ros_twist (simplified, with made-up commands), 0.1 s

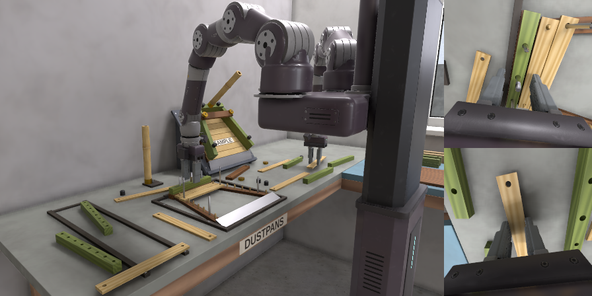R 296 -531 29, 0 0 -100, 99 16 0, 26. L 490 76 54, 0 0 -100, -100 -1 0, 44. Base. Camera -307 820 388, 64 -74 -20, -75 -66 0

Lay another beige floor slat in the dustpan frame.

right_twist: {linear: {x: 0.014, y: 0.167, z: 0.089}, angular: {x: 0.00, y: 0.00, z: 0.00}}
right_gripper: {position: 0.000}
left_twist: {linear: {x: 0.042, y: 0.097, z: 0.129}, angular: {x: -0.06, y: -0.05, z: -0.09}}
left_gripper: {position: 0.044}
cmd_vel: {linear: {x: 0.000, y: 0.000}, angular: {z: 0.00}}
